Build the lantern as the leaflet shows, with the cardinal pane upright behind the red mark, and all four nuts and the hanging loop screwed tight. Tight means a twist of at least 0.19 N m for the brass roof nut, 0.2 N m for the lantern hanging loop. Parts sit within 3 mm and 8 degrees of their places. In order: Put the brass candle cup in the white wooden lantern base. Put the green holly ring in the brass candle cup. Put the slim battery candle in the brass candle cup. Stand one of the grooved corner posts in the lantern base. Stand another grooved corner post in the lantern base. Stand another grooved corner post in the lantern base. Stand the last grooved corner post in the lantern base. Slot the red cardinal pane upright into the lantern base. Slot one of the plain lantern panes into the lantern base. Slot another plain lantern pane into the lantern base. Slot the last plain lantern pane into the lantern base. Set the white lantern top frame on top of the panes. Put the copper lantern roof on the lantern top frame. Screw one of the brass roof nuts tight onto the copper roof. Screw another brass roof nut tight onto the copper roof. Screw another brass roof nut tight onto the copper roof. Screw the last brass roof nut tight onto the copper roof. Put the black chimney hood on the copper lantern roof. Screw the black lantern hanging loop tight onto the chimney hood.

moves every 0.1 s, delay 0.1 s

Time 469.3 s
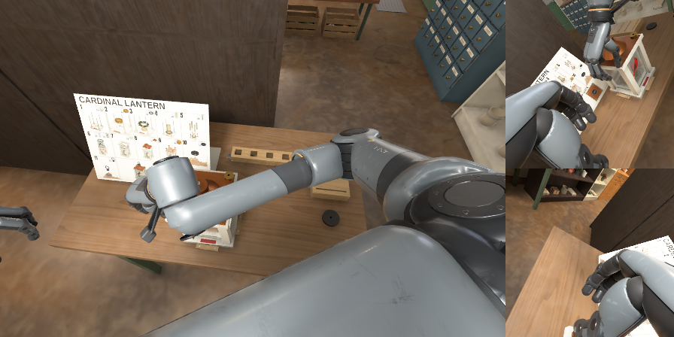C558 R441634307500600501409500541032t516521623i526570624m506570625r487540567e551595319 L390607279499600500439500421044t517484623i526423625m506423625r487460566e387529181 E477557

Rt496497500
R501502503
R500502503t496498501
R499502502t496499501
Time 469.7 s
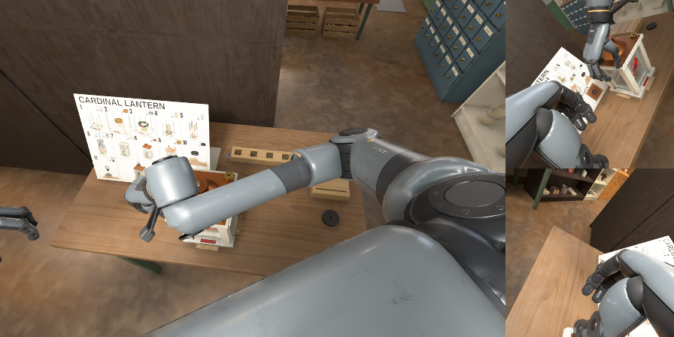C558 R440635307500600501409500541033t515521624i526570624m506570625r487540567e550595319 L390607279499600500439500421044t517484623i526423625m506423625r487460566e386529181 E477557

R499502501t497500500
R499501500
Rt499500500
Rt500501500
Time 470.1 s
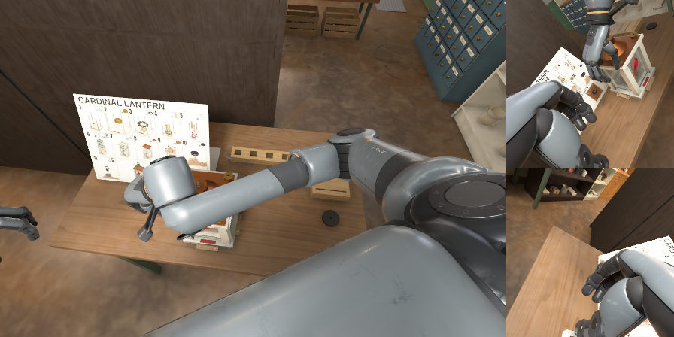C558 R439635307500600501408500540032t513522624i526570624m506570625r487540567e549595318 L390607279499600500439499421044t517484623i526423625m506423625r487460566e386529181 E477557

Rt501501500
Rt502501500
hold
Rt502501499
R500498500
R500496500t501501500
R500493500t501500500
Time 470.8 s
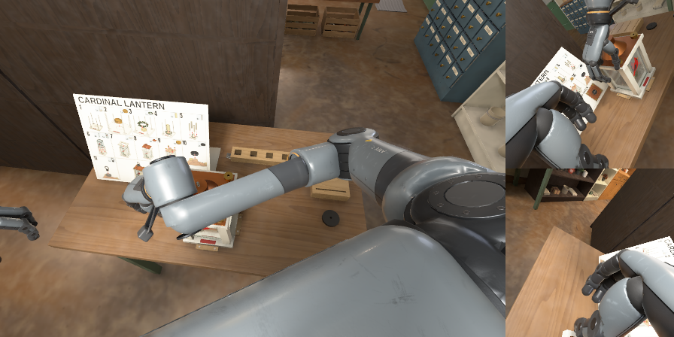C558 R439634307500600501408500540030t516523623i526570624m506570625r487540567e549594319 L390607278499600500439499421044t517484623i526423625m506423625r487460566e386529181 E477557

R501489500
R501485500e498492506
R500484500
R500489500
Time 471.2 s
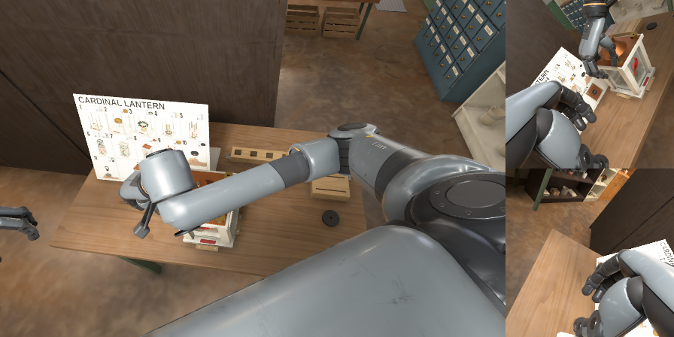C558 R439628307500600501408500540030t517523623i526570624m506570625r487540567e548592321 L390607278499600500439499421044t517484623i526423625m506423625r487460566e386529181 E477557

hold
hold
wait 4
R501501501
hold
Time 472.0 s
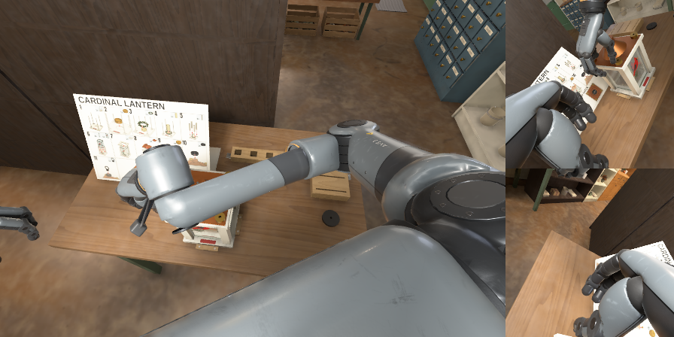C558 R439627307500600501408500540030t517523623i526570624m506570625r487540567e548592321 L390607278499600500439499421044t517484623i526423625m506423625r487460566e386529181 E477557

R500500500
hold
R500498500t500497500i500503500m500503500
R503489501t500492500i501509500m500508500
R508478504t500486500i501514500m500513500
